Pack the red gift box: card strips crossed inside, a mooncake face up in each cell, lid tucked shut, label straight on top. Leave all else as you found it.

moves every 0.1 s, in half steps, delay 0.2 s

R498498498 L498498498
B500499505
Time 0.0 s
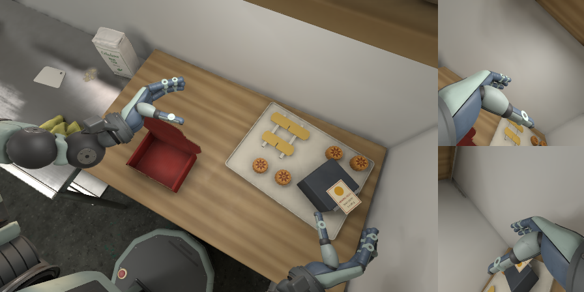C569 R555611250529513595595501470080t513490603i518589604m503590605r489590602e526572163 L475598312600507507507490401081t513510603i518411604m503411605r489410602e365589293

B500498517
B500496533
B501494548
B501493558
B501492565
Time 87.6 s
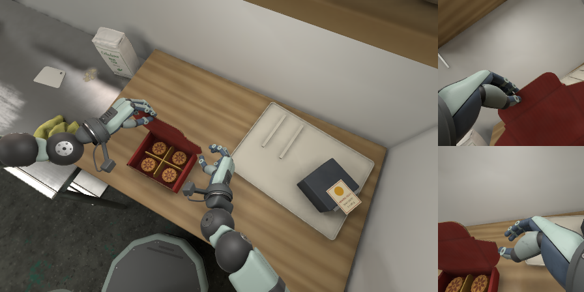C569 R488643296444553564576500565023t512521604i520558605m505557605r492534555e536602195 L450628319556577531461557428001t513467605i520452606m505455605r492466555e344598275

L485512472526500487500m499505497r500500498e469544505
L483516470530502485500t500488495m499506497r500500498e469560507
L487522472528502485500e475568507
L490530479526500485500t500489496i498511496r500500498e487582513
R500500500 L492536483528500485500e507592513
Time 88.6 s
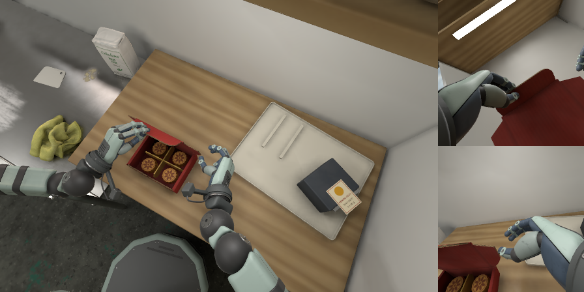C569 R488643296445553564576500565023t512521604i520558605m505557605r492534555e536602196 L445634310570542557479589460000t514460603i520449607m506450606r492465549e340624279

Lt500491496i499510497r500499499
hold
hold
L498520498506500499500t500495498i498505498m499505498
L497532494513500495500t500499500i499501500m500501500
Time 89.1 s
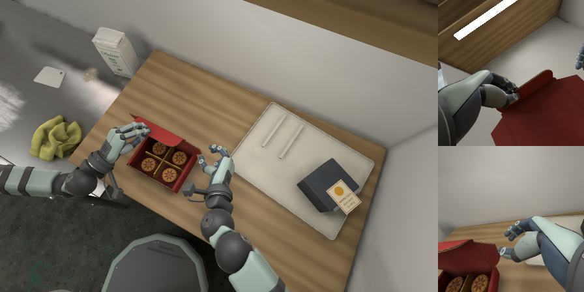C569 R488643296444553564576500565023t512521604i520558605m505557605r492534555e536602195 L445635310570541558479590461000t514461603i521450607m506450606r491464547e341626279

L496540496517500492500t500501500i499500500m500499500r500501500
L496540498517500490500i500499500
L500536500515500492500t500501499m500501499
L502530502513500495500i499500499e513544493
L504524504t500504500i499498499m499502498e507536493
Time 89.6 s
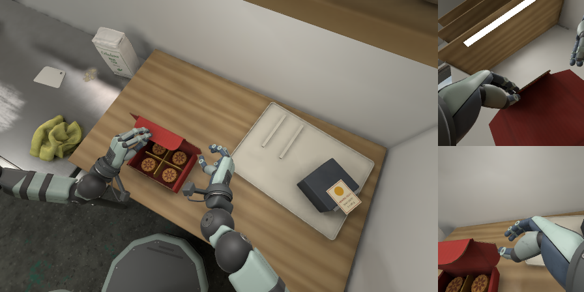C569 R488643296444553564576500565023t512521604i520558605m505557605r492534555e536602195 L444641309573528562486595473006t514463603i521447607m506444608r492465547e345636279

L505520507t500511501i499496498m499502497r500501504e505524494
Lt499511501i499497498m498504496r500500505
L500506500i499499498m499507496r500500506
L496494496498500502500i500501499m499510496r500501505
L495482491494500503500i500502500m499511496
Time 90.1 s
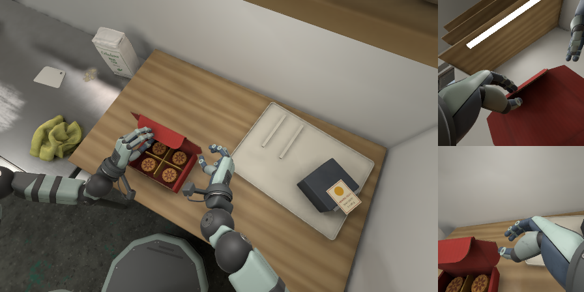C569 R488643296444553564576500565023t512521604i520558605m505557605r492534555e536602195 L445645311573524564488597478020t513472604i520443605m506437607r492466550e346643278

L499466494481500510500i500502501m499511497
L502456502470500517500r500500501e475414509
L503452506468502519500m500506499e466396502
L499456506472500515500
L477454494479498508500m500500501
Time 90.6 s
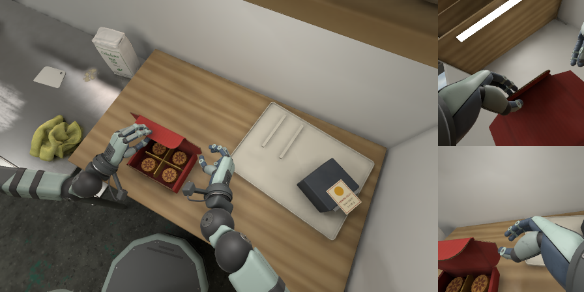C569 R488643296444553564576500565023t512521604i520558605m505557605r492534555e536602195 L446638310571540558479590463017t513476604i520445605m505447603r492467555e342632279

L458454481484500500500m500496502
L458454494478502496500
L468456515467502490500
L471464531457502489500
L466476539449502489500
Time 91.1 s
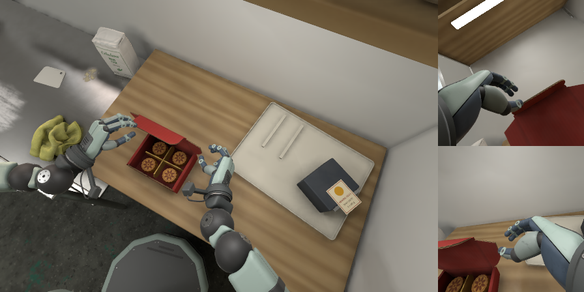C569 R488643296444553564576500565023t512521604i520558605m505557605r492534555e536602195 L438625310570553548477580444018t513476604i520445605m505446605r492466555e329613273

L461488542443500486500
L461506544441500486500
L465526547443500488500
L465546547443500488500
L465564545445500488500
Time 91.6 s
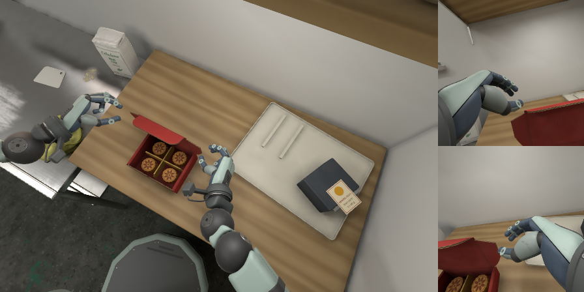C569 R488643296444553564576500565023t512521604i520558605m505557605r492534555e536602195 L429623320578561517484545412018t513476604i520445605m505445605r492466555e322604267

L463582544445500486500
L468580537453500489500
L482546518474500495500
hold
hold
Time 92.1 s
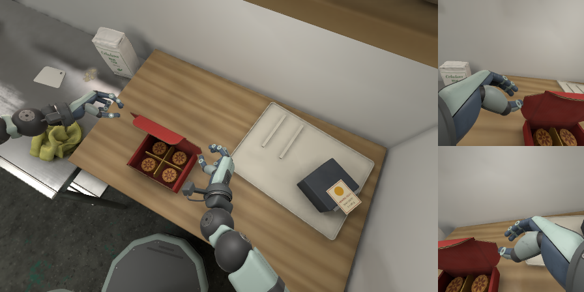C569 R488643296445553564576500565023t512521604i520558605m505557605r492534555e536602195 L420642331584553489487500401018t513476604i520445605m505445605r492466555e321610268

hold
L500498498
hold
L502498498
hold
hold
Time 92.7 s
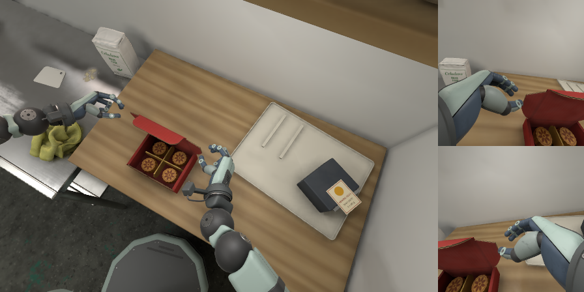C569 R488643296444553564576500565023t512521604i520558605m505557605r492534555e536602195 L421642331584553489487500401018t513476604i520445605m505445605r492466555e322611268

hold
R489502511486498484500 L516500500504502521500t500503501i500497500m500497501e529484515
R479506524469496471500 L532502499508504541500
R475508528465496468500 L536504498509504545500t500503500
R472508521469496471500 L535508494510502543500
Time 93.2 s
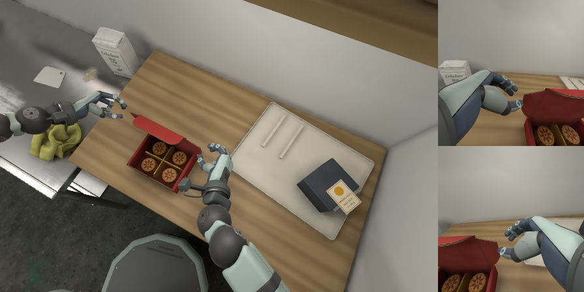C569 R487643297447558561575500566023t512521604i520558605m505557605r492534555e534598198 L422642331580559489486500401019t513476604i520445605m505445605r492466555e324609270

R468508515473496473500 L534506485508502539500
R468508513476496475500 L530506483507502533500
R481504506485498486500 L517504488504502521500
R494500501
hold
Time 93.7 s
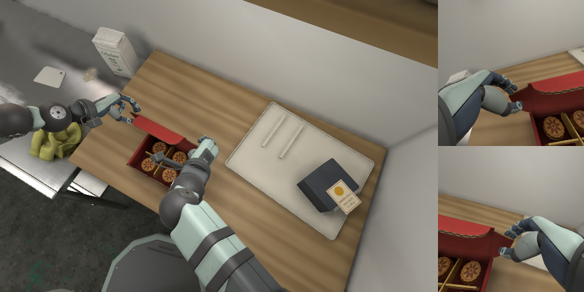C569 R480647303466586538572499569023t512521604i520558605m505557605r492534555e516581217 L432645329551586492483502402024t512479604i520443605m505443606r492466555e343596274

hold
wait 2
Rt500503500i500497500m500497500 Lt500497500i500504500m500504500
Rt500505500i500495500m500496500 Lt500495500i500505500m500506500
Rm500496500 Li500505500
Rt500504500i500495500m500496500 Lt500496500i500505500m500506499
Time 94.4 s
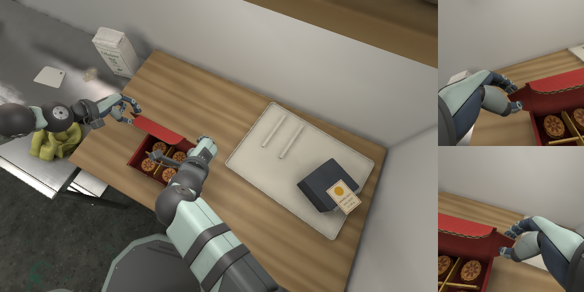C569 R480647303466586537572499569021t513523604i520556605m505556605r492534555e515580218 L432645329549587492482501402021t513478604i520444605m505444606r492466555e344595274

Rt500504500i500495500m500496500 Lt500497500i500505500m500506499
Rt500504500i500495500m500496500 Lt500497500i500505500m500505500
Rt500504500i500495500m500495500 Lt500496500i500506500
Rt500504500i500495500m500495500 Lt500496500i500506500m500499500
Rt500504500i500495500m500495500 Lt500496500i500506499
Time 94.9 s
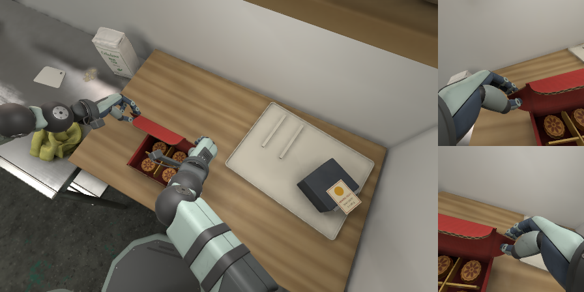C569 R480647303466586537572499569007t513529604i520549605m505550605r492534555e515580218 L432645329550587492482501402008t513472604i520452606m505452606r492466555e344595274

Rt500504500i500495500m500499500 Lt500496500i500504499
Rt500506498i499497499m500497498 Lt500496500
Rt501512495i498495497m499494496r500500498 Lt501495498i499503499m500503499r500500499
Rt502517492i498493496m499491495 Lt501488495i498507497m500507497r500500498
Rr500500497 Lt502483493i497510496m500509496r500500497
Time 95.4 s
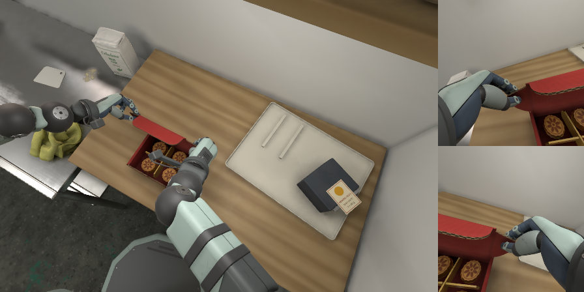C569 R480647303466586537572499569000t512532605i520543606m505547605r492534555e515580218 L432645329550587492482501402002t513468605i520457605m505451605r492466555e344595274

R498498496500512500500i498493497m500491496 L498498496500486500500t502484493
R497498492500536500500r500500498 L495496489500464500500i497510496r500500498
R493498487500550500500r500500498 L495496485500452498500r500500498
R487500487500554500500 L496498483500448498500r500500498
R483502486504548502500m499490495r500500498e404468536 L498498480503452494500m499508496r500500498e548486501
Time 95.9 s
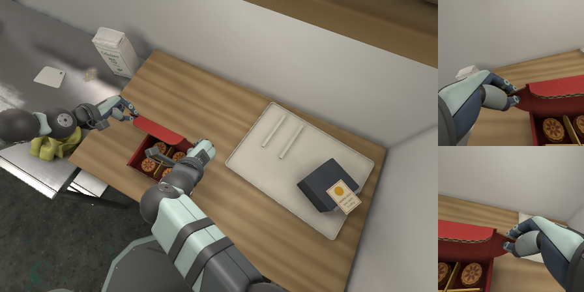C569 R480647302470586541580499560000t512534603i519543605m506547605r492534552e510578221 L432645328550587498495501400000t512467604i520458605m506453605r492466552e346593274

R479502486513540507500e405466520 L501498476505458486500e536494502
R476504483527528509500t505515495m498488494r500501498e421474510 L503500472507472473500t505485494i498508497m498510495r500499498e508506505
R473506485541514512500e439486510 L507502469512486459500e473524507
R469508491549506513500t506513495m497486493r500501498e434494515 L511506469517496452500t508487495i498508496m498512494r500499498
R466510496551500513500e419506528 L519506470520502448500
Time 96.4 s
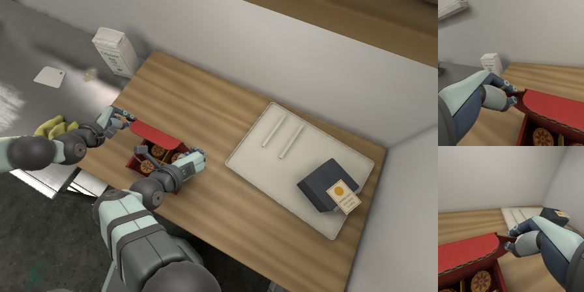C569 R477647299489577562598497521000t510536603i519543605m506549606r492534549e486569228 L431645324558578524537502407000t508464602i520458605m505451606r492466549e354590274

R470508501539496512500t508510496i498490496r500501499e429512527 L519504476514504459500t510489496i496512494r500499499
R479506504519496508500i498486494m503491496e462510516 L516502484506502481500t509490496i495517492m501510496r500499499
Rt504514494i498488495m503495498r500501499 Lm501507497r500499499
Rt501515494i498487495 Lt505487495i499517493m501505499
Rt499515494i496486494 Li499516494
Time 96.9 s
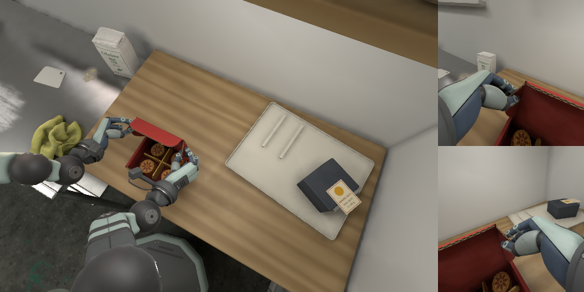C569 R472647299485553584598498519000t514534604i520547606m502544603r492535547e470569232 L432646320578553534539502408000t512465603i517453607m504455603r492465547e344599276

R490500501t499511496i497489496m500495498 Lt502489496i499513496m500503499
R484502498t500504499i498496499m500498499 L510500485500504498500t501496499i499505499m500501499
R481502494504496500500t501500500i500500499m500500499e468502503 L510500479502504496500t500501500i499501499m500500499
R479504494506496501500t501499500i500500499m500500499e456502501 L510500479502504496500i499499500
R478504496504498500500i500499499m500500499e460504502 L510502479502504496500t500501500i499499500m500500499
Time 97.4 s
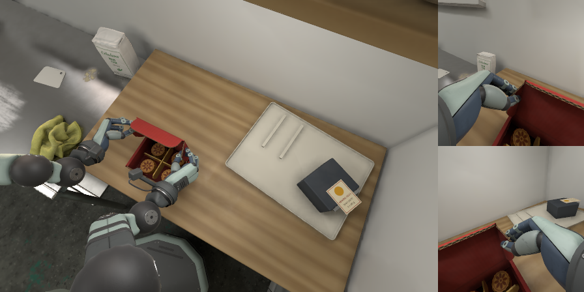C569 R472647298485552584598498519001t515534604i520549607m504546604r492536546e469569233 L432646319578552534539502408001t514466604i519451607m505454604r492464547e344599276

R482504498502498500500t500499499 L512502481t500501499i499501499m500500499
R488502499t500497499i499498499m500500499 L514500485500502502500t500503499i499500498m499499499
R498500500490496499500t498492500i499501498m500505500r500499503 L507498495495502510500t499508500i499496497m499494500r500501503
R508496499482498498500t497487500i499503497m500510500r500498505 L498496504492502515500t499513501i500493496m500489501r500501504
R525490493488498499500t497487500i499507497m501516500r500498507 L484490514495502512500t499513501i502488495m500485501r500501505
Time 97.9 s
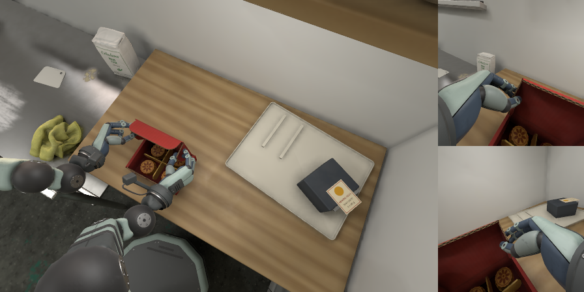C569 R469647297486551585598496519009t516531603i521556607m504549604r492536547e460569232 L433646316578551535539504408009t514470603i517445608m505450604r492464547e346599276

R536484486496496500500t498490501i499509498m501516500 L472484519497504506500t499511501i502487496m501484500r500501505
R535480477496484500500i499506500m501507500r500500504e586484469 L464482516500514504500t499506500i502495500m501492500r500501504
R529482475496470498500i500502502m500500501e619490456 L465484510500528504500i501501502m501500500r500501503
R526490485498464496500t500499500e638506450 L477492510502536504500i501504503
R524500497498464496500 L488500515502538504500m500504500r500500501
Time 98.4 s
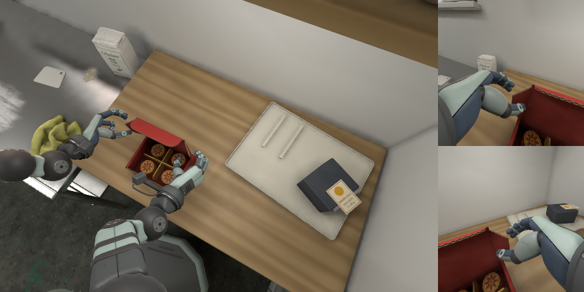C569 R476644294479558578596497528038t513515605i519565604m505567605r492534554e475564226 L426643320577559527531503405040t512485604i519433603m505432605r492466554e337598273

R526504505496462496500i500499500m500499500 L494504519501540506500
R526504505496462496500 L496504520501540506500
R526502503498462496500 L494506517502538504500
R524502504499458494500e598580428 L494506519502540504500
R519502510497450494500e568572443 L500506518501548506500
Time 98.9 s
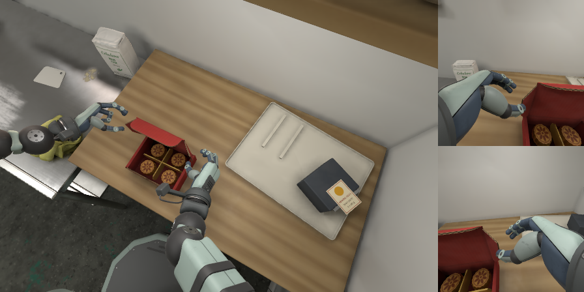C569 R481646293455562565580496559036t513515605i520564606m505564605r492534555e514574209 L423643324578562498494505400036t512485604i520436605m506437605r492466555e323605268

R512504517497444494500e546560465 L506508517501556508500
R506506521497440494500e523542494 L514508516501558508500
R500506522495440491500e504518521 L521508510501560508500
R496506522495440491500 L523508508501560508500
R492506521495440493500 L521506506501558506500
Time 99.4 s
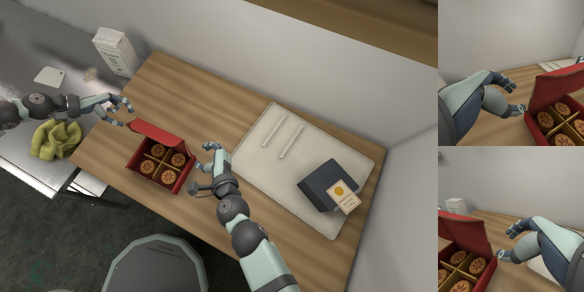C569 R484648297433566534542496591036t513515605i520564605m505564605r492534555e532591196 L425646328565567463447504415036t512485604i520436605m506437605r492466555e330607273

R492508519494444495500 L521506506501554506500
R492506517496452496500 L519504506501546506500
R493504511496462496500 L514500501501538506500
R494502503498480498500 L504498496500520502500
R494498497500494500500 L499498494500506500500
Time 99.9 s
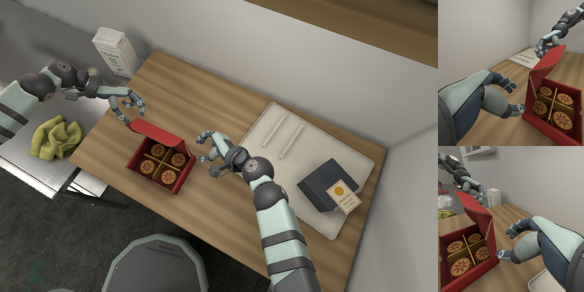C569 R483650302429570495492499600036t513515605i520564605m505564605r492534555e528592210 L430648330535571438413501451036t512485604i520436605m506437605r492466555e358608281

hold
hold
hold
R500500500
hold
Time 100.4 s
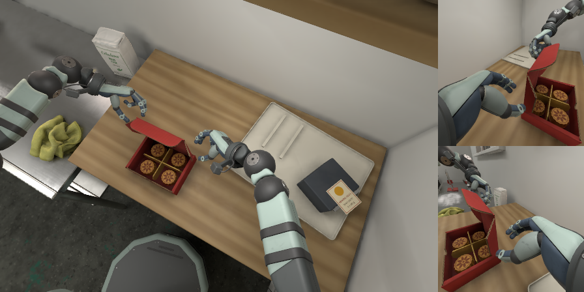C569 R482650302430571491487500599036t513515605i520564605m505564605r492534555e526593214 L430648330531571437410500456036t512485604i520436605m506437605r492466555e366610281

R498498500 L496500496
hold
hold
R483500492504498498500 L495498487504498498500
R467500489506498497500 L495498473506496497500
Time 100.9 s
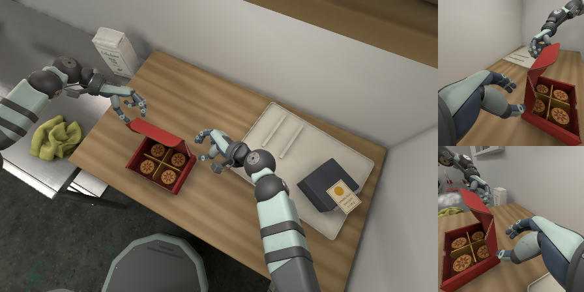C569 R482650302430571491487500599036t513515605i520564605m505564605r492534555e526593214 L430648330531571437410500456036t512485604i520436605m506437605r492466555e365610281

R463496492504498496500 L501496468504496496500
R466496500 L511498471502498498500
R471500505502500498500 L518500478502500498500
R475502507 L522500482502500498500t501499500
R477498506504500498500 L518498482504500498500
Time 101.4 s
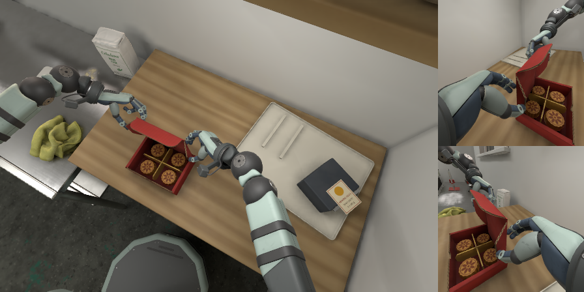C569 R475650302432572492485497599037t512514605i520564605m505564605r492534555e525591215 L432648324534572440411503454037t512486604i520436605m506437605r492466555e356606280

R477498504506500499500t500503500 L516498482506500499500t501498500i500501500
R478498500506500497500t500506500i500498500m500498500 L516500482506500497500t501492500i500504500m500502500r500500499
R482498498506500497500t501511499i500495499m500496499r500500499 L514500481507500495500t501487498i500506499m500505499r500500498
R488498499506500499500t501510499i500496499r500500497 L507500487t502482497i499508498m500506498r500500497
Rm500497499 L503498492t502490498i500503499m500502499
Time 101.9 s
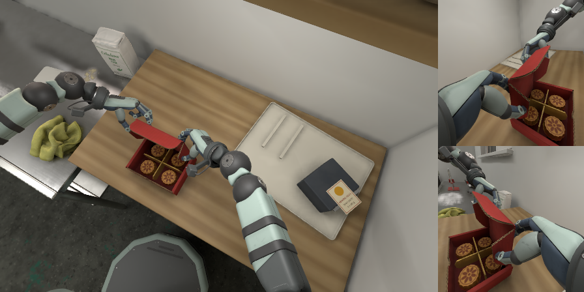C569 R470650303433574495485493599039t512512605i519563605m505563605r492534555e523590217 L437648320535574443411507454037t512487605i520437605m506438605r492466555e354605280

Rt501508499i500497500 Lt502495499i500502500m500501500r500500498
Rt501508499m500498500r500500498 Lt501498500r500500498
R496498496502500498500t501505499i500498500m500500501r500500498 L501500492502502498500t501500500i501500500m500499501r500500498
R490502483515500492500t501503499i501499500r500501498 L494504481515502494500m500498501r500499499
R483508470528500487500t501502500i501500500m500502500r500501500 L485510468528500487500i501499501
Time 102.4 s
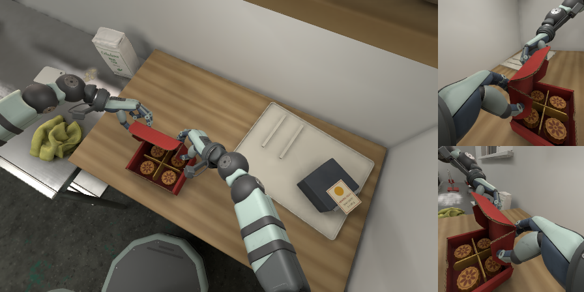C569 R469651303433575497485492599032t512515604i519561605m505559604r492534551e523590217 L437649320536575444411509454029t512483604i519441605m506442604r492466551e353605279

R480512464532500483500r500500501 L482514462532500483500t501499501r500500501
R479518466532500483500r500499502 L482518464532500483500m500499500r500500502
R481524470534500483500t501502500 L483524468532500483500t501500501
R485526470532500483500r500500502 L485528470532500483500t501500500r500500502
R487530472532500483500e519534496 L487530472532500483500
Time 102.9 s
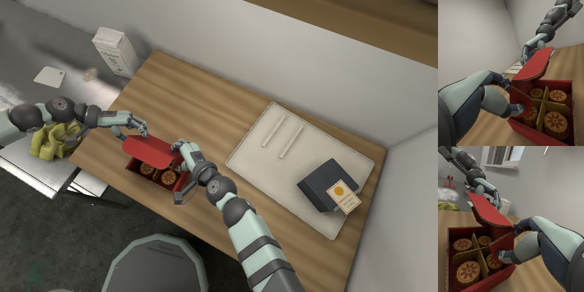C569 R465654296444581517483469593034t511514604i520561605m505561605r492534552e526590211 L434652312546582465414532460032t511484605i520439606m506439605r492466552e339605276

R488530477532500483500 L488530477530500485500i499500500
R492530479528502485500r500500501 L490528481528500487500r500500501
R498528482523502488500i499500500 L489524487524500486500
R506524485521500490500 L485522494519500488500
R512520485517500490500 L482520498517500492500
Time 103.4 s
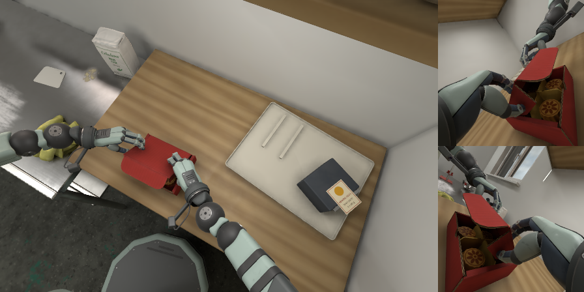C569 R462661291456581539477448582034t512514604i520562605m505561605r492534553e530598210 L431659307557581487420552471034t511485604i520439606m506439605r492466553e327611272

R507510489509500495500t501501500 L488510499
Ri500498500 Lt500501500i501498499m500497500r500501502
Rt500499500i500499500m500502501r500500502
Lr500500501
Rm500502500
Rm500501500
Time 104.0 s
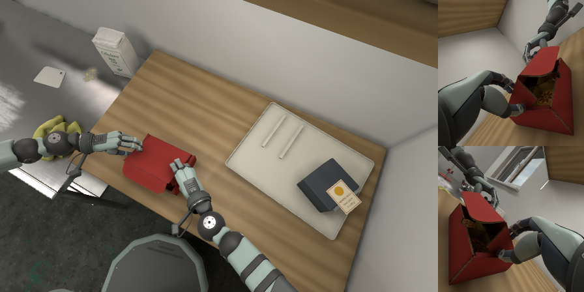C569 R464665289460578548473440575035t512516604i520565605m505562605r492534555e533604209 L428663307562578496423560478036t512485604i520436605m506437605r492467556e324615271

hold
Rt500498500 L502496498
hold
Ri501497500
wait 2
R512488499t500500501i499498500m500499500
R526472503t500507499i499495499m500496499r500500499
R527452513t501508499r500500498
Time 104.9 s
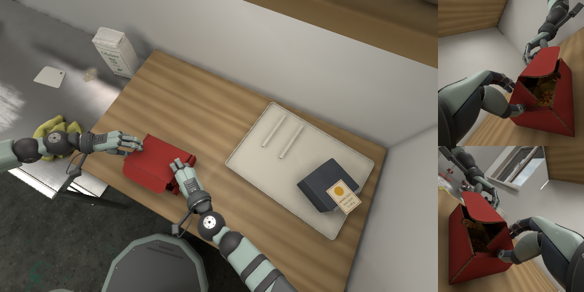C569 R464665289460578548473440576036t513516604i521564606m505564605r492534556e533604209 L428663307562578496423560478037t512485604i520436605m506436605r492466555e324615271

R514438520498506500500t501509498i500496499m500495499r500500497 Li499501501
R477438510487522505500t500497501i500501501m500501501r500500501
R441448492479536508500i500502501
R435464483479538506500
R442476482483534506500
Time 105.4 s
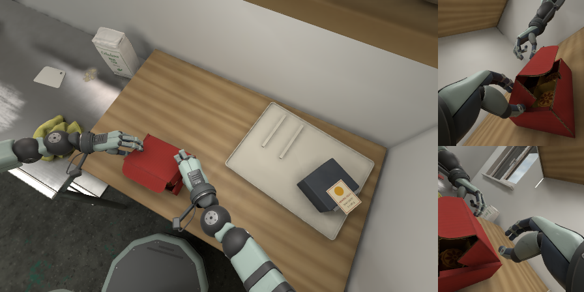C569 R467653292463580547480443580024t513523603i520559605m505559605r492534554e531594204 L429663307562579496423560478037t512485604i520436606m506436605r492466555e324615271

R448486480485530506500
R448496474485528506500
R447502470483528506500e334420527 Li500502499
R445506470483530506500e333444519 L498500498
R449506472483530506500e347464504
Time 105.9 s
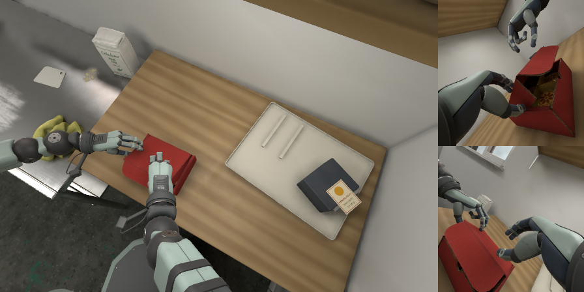C569 R452647287473586544510456589031t513518605i520561606m505561606r492534556e501566213 L428663307562578496423560478037t512485604i520436606m506436605r492466555e324615271

R472504483490520503500
R495500491498508502500
R504500496 Li500503500
hold
hold
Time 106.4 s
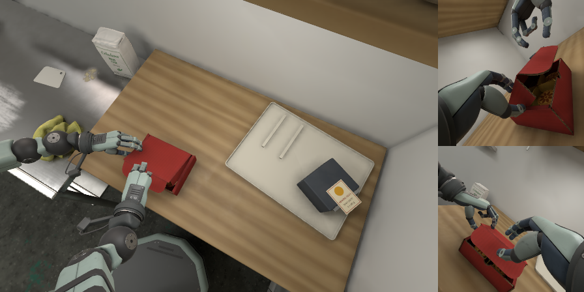C569 R442647282479589541529466590031t513517605i520561606m505561606r492534556e470557214 L428663307562578496423560477037t512485604i520435605m506436605r492466555e324615271

hold
hold
R500498496
hold
hold
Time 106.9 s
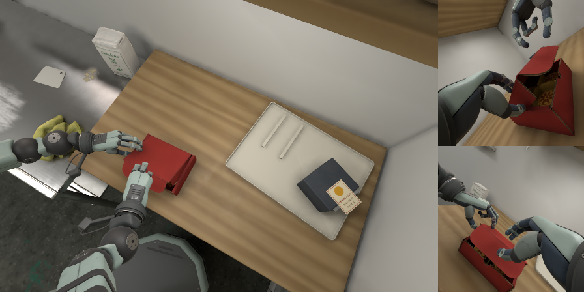C569 R443647282479589541529466589031t513517605i520561606m505561606r492534556e470557214 L428663307562578496423560477037t512485604i520436605m506436605r492466555e324615271

hold
R500512498504500498500
R502524500509502495500
R502530500511502495500e438522536
R498526500510502497500e450528539 L498498500
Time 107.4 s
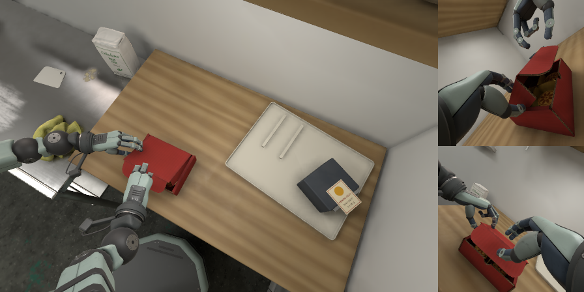C569 R443649282480588543529464589031t513517605i520561606m505561606r492534556e468557215 L428663307562578496423560477037t512485604i520436605m506436605r492466555e324615271

R498520502506500497500e472526533 L495486510502502500500
R500516504e493518527 L492472519500500500500
Re500512518 L503458528494498503500i500501500
L520456536483494506500i500499500
Rm500498500 L540472538470490513500i500498500
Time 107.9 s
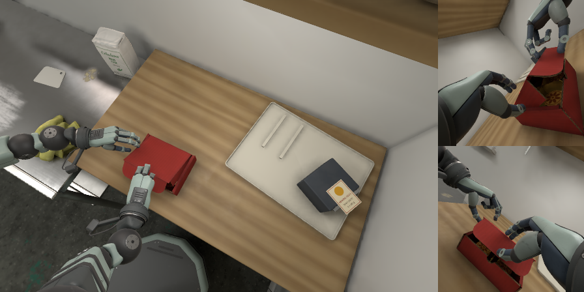C569 R442655283483586548528458586032t513517605i520561606m505562606r492534556e457562224 L427659310562578496423559477036t512485604i520438605m506436605r492466555e324614271

L551496535460486518500
Rm500498499 L557504536454482519500
Rm500498499 L556506538452482519500
L554506538454484519500
L555510534454484519500
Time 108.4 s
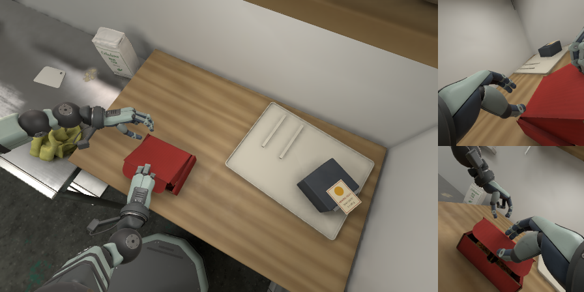C569 R442655283483586548528458586032t513517605i520561606m505562605r492534556e457563224 L438655321552581474420535451037t512485604i520436605m506436605r492466555e339608277

L558520524460484518500
L559534512468488515500
Rm500497500 L557556494481492508500
L549570477
L525554470
